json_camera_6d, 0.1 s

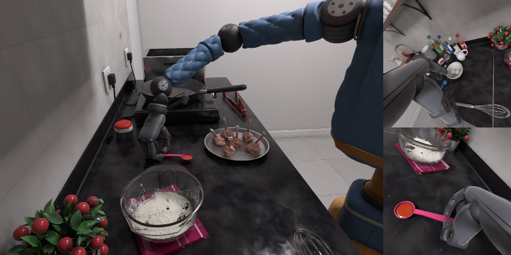R -95 93 750, 25 89 38, -57 46 -68, 0, tips 17 33 107, 25 55 109, 6 44 70, -13 40 62. L 249 -52 226, 1 89 46, 65 -36 67, 96, tips 17 13 122, 29 -106 123, 6 -107 125, -18 -107 121. Camera 429, -1 -89 -46
{"right": {"position": [-0.095, 0.093, 0.750], "rotation": [0.782, 0.046, -0.622, -0.570, 0.458, -0.682], "gripper": 0.000, "thumb": [0.017, 0.033, 0.107], "index": [0.025, 0.055, 0.109], "middle": [0.006, 0.044, 0.070], "ring": [-0.013, 0.040, 0.062]}, "left": {"position": [0.249, -0.052, 0.226], "rotation": [-0.761, -0.294, 0.578, 0.649, -0.359, 0.671], "gripper": 0.096, "thumb": [0.017, 0.013, 0.122], "index": [0.029, -0.106, 0.123], "middle": [0.006, -0.107, 0.125], "ring": [-0.018, -0.107, 0.121]}}

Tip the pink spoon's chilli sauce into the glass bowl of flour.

{"right": {"position": [-0.095, 0.094, 0.751], "rotation": [0.782, 0.046, -0.621, -0.569, 0.459, -0.682], "gripper": 0.000, "thumb": [0.018, 0.036, 0.106], "index": [0.025, 0.052, 0.107], "middle": [0.006, 0.044, 0.068], "ring": [-0.013, 0.040, 0.060]}, "left": {"position": [0.249, -0.052, 0.226], "rotation": [-0.761, -0.295, 0.578, 0.649, -0.358, 0.671], "gripper": 0.096, "thumb": [0.017, 0.013, 0.122], "index": [0.029, -0.106, 0.123], "middle": [0.006, -0.107, 0.125], "ring": [-0.018, -0.107, 0.121]}}
